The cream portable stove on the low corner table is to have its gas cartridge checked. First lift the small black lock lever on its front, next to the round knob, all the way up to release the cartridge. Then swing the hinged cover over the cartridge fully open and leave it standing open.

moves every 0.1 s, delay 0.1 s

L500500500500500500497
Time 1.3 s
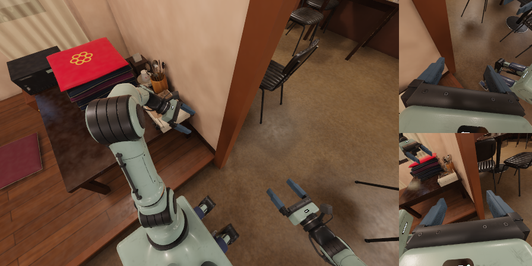C559 R581657282460526588592509539094e579578200 L493642348576564490483505402094e460561294

L495504503500498500500
L487511507500495501493
L474522515500491502500
L463532521500487503494
L455539526500484503500
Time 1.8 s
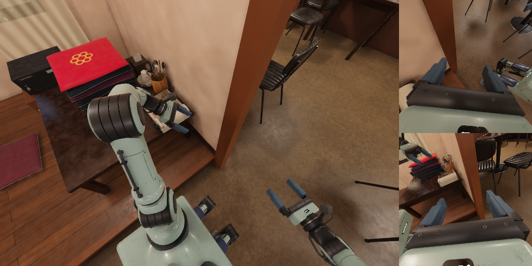C559 R581657282460526588592509539094e579578200 L487647351576565496490505401079e459562296

L452542527500483503494
L450542527500483504500
L451542527500483504493
L450541527500483504500
L450541527500482503494
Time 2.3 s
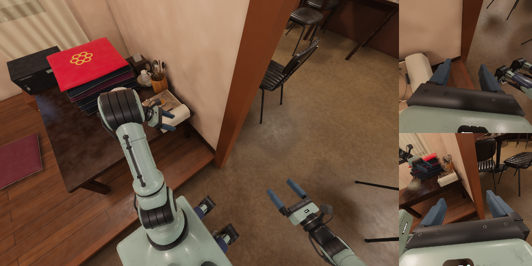C559 R581657282460526588592509539094e579578200 L464667365570569516518505402066e453574312

L450541527500482504500
L450542527500482504494
L451542527500483504500
L450542527501483503494
L450541527501483504500
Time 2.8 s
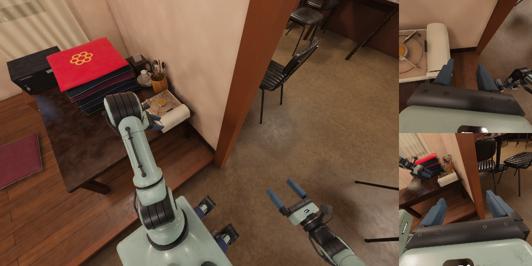C559 R581657282460526588592509539094e579578200 L444684375561572532541505409048e446585321

L450541527501482504494
L450540527500482504500
L450541526500482503495
L453538525500484503500
L459534522500485503500
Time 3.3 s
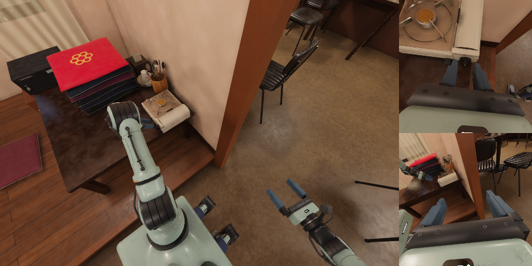C559 R581657282460526588592509539094e579578200 L421702387547575546563508422037e437603328

L469525517501489503500
L480516511501492502500
L490507506
hold
hold
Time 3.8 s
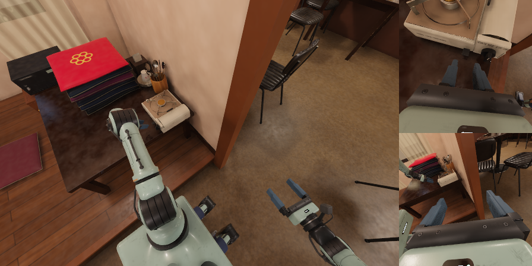C559 R581657282460526588592509539094e579578200 L410711393538576552572511432037e431615330

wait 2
L501501501
L504508505
L508515511
L513523516
L514526519
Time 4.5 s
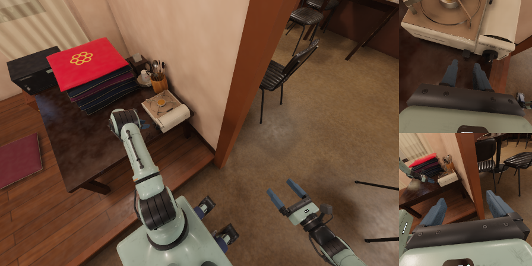C559 R581657282460526588592509539094e579578200 L413715396538576552572511432037e432619331

L514526518
L512523516
L510518512
L506512508
L503506504
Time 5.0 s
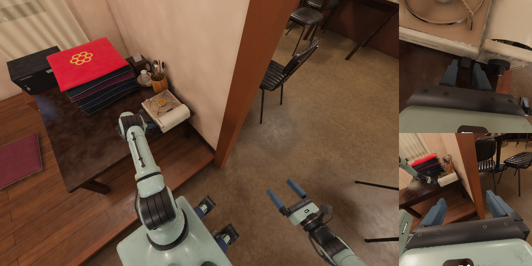C559 R581657282460526588592509539094e579578200 L417724402538576552572511432037e433627333

hold
hold
L500500500500500500482
hold
L500500500
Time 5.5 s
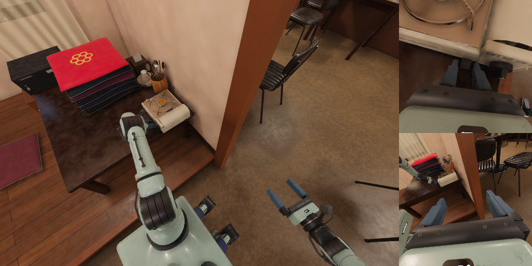C559 R581657282460526588592509539094e579578200 L418725403538576552572511432023e433629333

hold
hold
L500500500500499500493
L500500500500499500504
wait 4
L500497500
L500492500
L500487500
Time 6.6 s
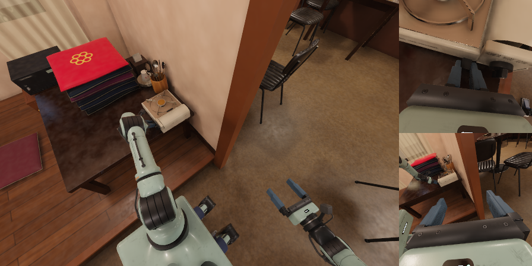C559 R581657282460526588592509539094e580578200 L418725403538576552572511431023e434629333

L500484500
L500485500
L500488500
L500492500
L500494500
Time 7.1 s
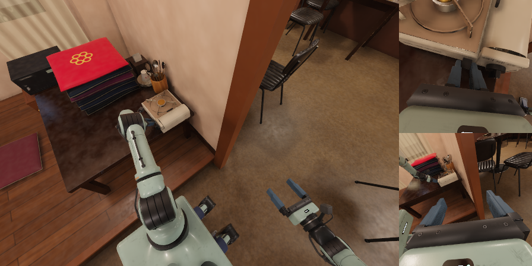C559 R581657282460526588592509539094e579578200 L418719403538576552572511431023e434624333

hold
hold
hold
L500498500500500500515
L500498500500500500513
hold
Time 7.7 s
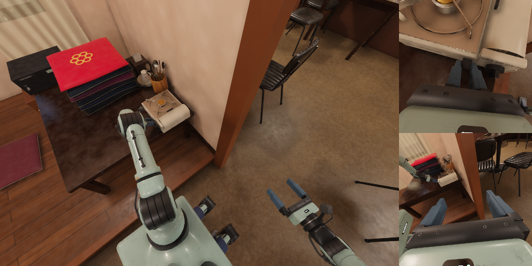C559 R581657282460526588592509539094e579578200 L418719403539576552572510431037e434623333

L500500500500499500500
L500499500
L498487498500496500500
L497474496500492499500
L497465496499486499500
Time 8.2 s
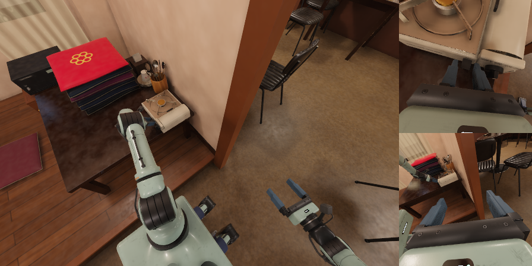C559 R581657282460526588592509539094e579578200 L418717403538576552573510432036e435622333

L500465498499481498500
L503468500498478499500
L505472502498477498504
L509476504499478498500
L513481506499478498507
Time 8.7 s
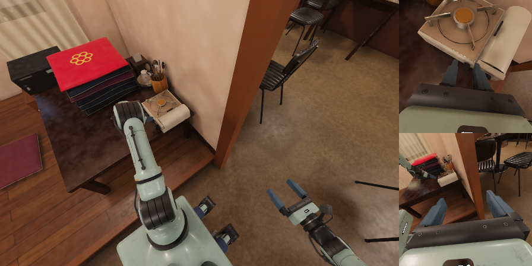C559 R581657282460526588592509539094e579578200 L418703402524576560589508455037e441604330

L517486509499478499500
L519490511498478499505
L521494512498478499500
L522496512499478498505
L523498513499477498500
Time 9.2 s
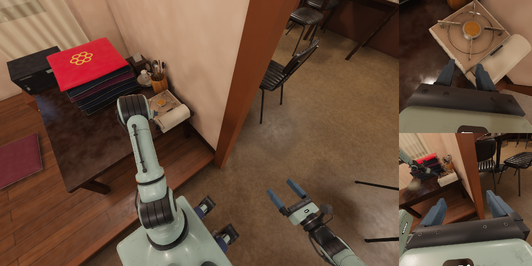C559 R581657282460526588592509539094e579578200 L425696406504577563599505487049e449594328

L524498513499477498504
L524499514498478498500
L524500513498478499505
L523501514498478499500
L525501515499478499505
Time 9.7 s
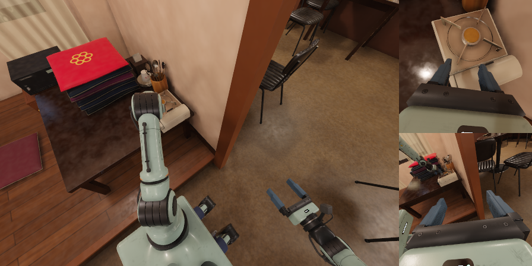C559 R581657282460526588592509539094e579578200 L435696412485579560598502522063e461594330

L525501515499477499500
L525502514499478498503e526517508
L522502513499480499500e518516506
L518502511499483499500e511515506
L513502508500488500500e508512504
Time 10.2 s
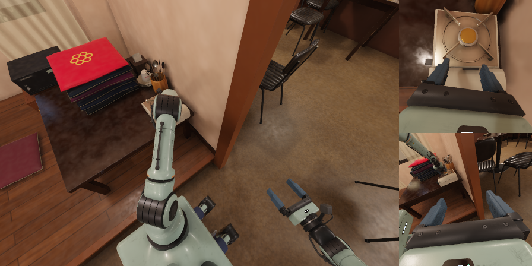C559 R581657282460526588592509539094e579578200 L446696418468581550585500553071e475600333

L508501504500493500500e504507503
L504500502500497500500e502503501
Le501501500
hold
hold
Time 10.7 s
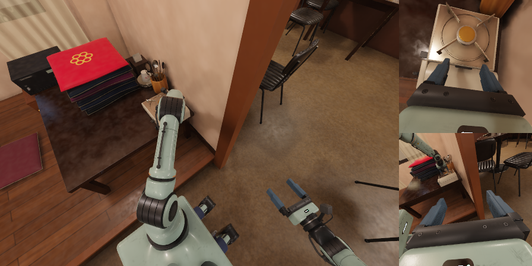C559 R581657282460526588592509539094e579578200 L450697420463581546578500563071e477603334

hold
L498508501
L497517503
L496524503
L496523504
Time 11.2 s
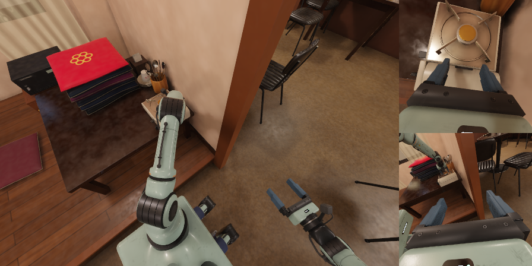C559 R581657282460526588592509539094e579578200 L449700421463581546578500563071e477605335

L497518503
L498513502
hold
hold
hold
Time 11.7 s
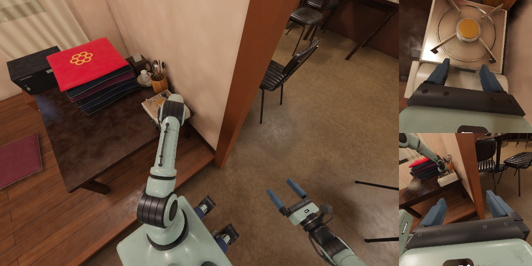C559 R581657282460526588592509539094e579578200 L448707422463581546578500562071e477612337

L500500500500500500474
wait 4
L500500500500500500494
hold
hold
L501496499501500501500
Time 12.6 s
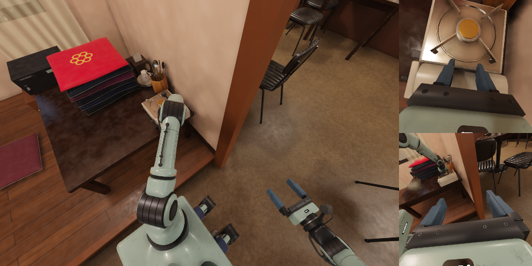C559 R581657282460526588592509539094e579578200 L448707422463581546578500562050e477612337

L503491497503500502500
L507484492505500504500
L511478487506500505500
L516476481508500507500
L520476474509500508500
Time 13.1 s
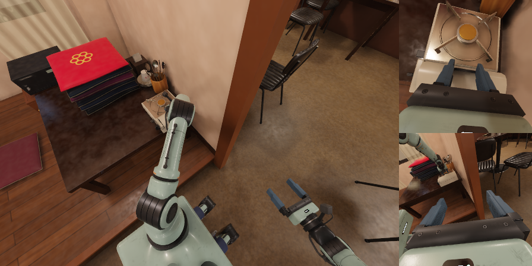C559 R581657282460526588592509539094e579578200 L451701419459575551578500563050e485608335

L525480468510500509500
L528484464510500509500
L529492463510500509506
L528499464510500509500
L526506467511500509504
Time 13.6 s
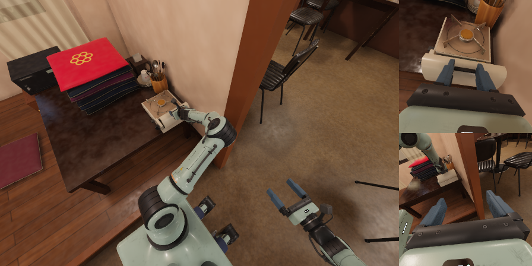C559 R581657282460526588592509539094e579578200 L461693405450560563578500562050e520614318

L524512470510500509500
L520515476509500507500
L516516480507500506500
L512516485505500504500
L509515489503500503500
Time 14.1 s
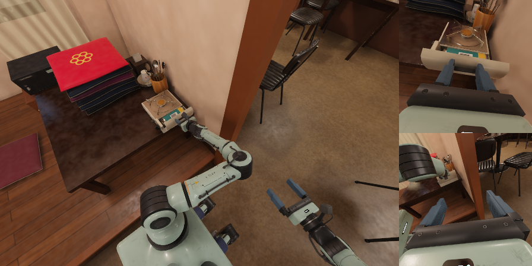C559 R581657282460526588592509539094e579578200 L471697394444543571578500562050e540639297

L506511493501500501506
L504509495500500500504
hold
hold
hold
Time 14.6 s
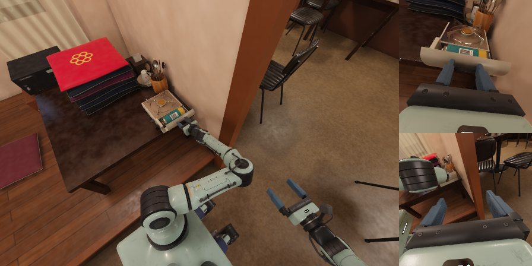C559 R581657282460526588592509539094e579578200 L472700392443540572578500562050e542645292

hold
hold
L501505498499500499522
hold
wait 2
L502497497
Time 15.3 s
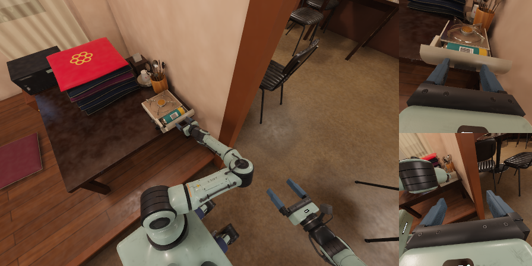C559 R581657282460526588592509539094e579578200 L473701391443541571578500562072e542646291

L506491492
L510481488498500499506
L511470486494500496500
L510463488491500493510
L508460490488500490500
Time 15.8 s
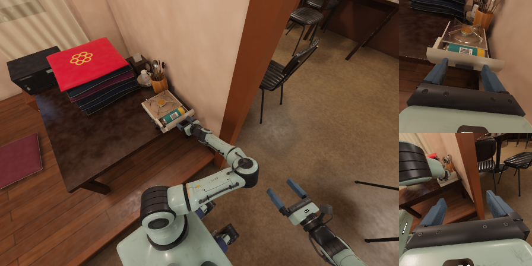C559 R581657282460526588592509539094e579578200 L476694387444545570578500562086e544637289

L506462492487500490506
L505465493487500490500e451399517
L504471495489500492500e447416514
L503479497493500494500e454440511
L502486499496500496500e469464506
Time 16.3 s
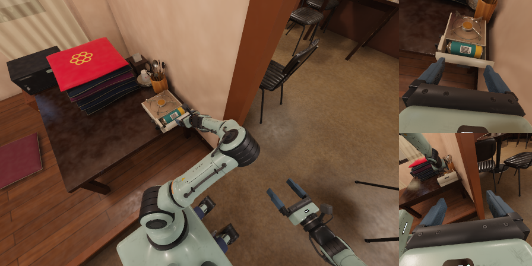C559 R581657282460526588592509539094e579578200 L479678384452564560578500562092e529594295

hold
hold
hold
hold
hold
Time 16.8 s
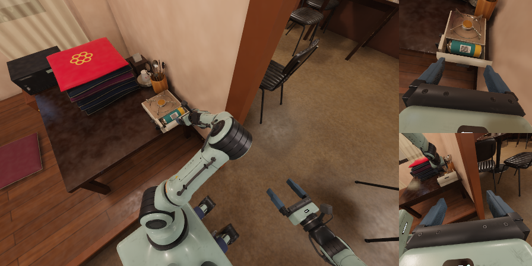C559 R581657282460526588592509539094e579578200 L479676384454567558578500562092e521585296

hold
hold
hold
hold
hold
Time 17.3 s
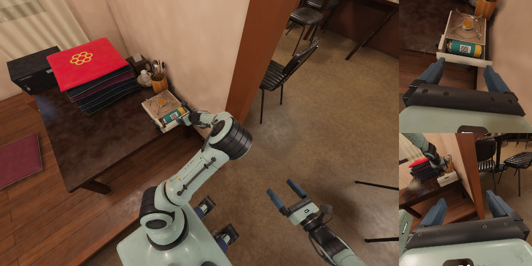C559 R581657282460526588592509539094e579578200 L479676384454567558578500562092e521586296

done
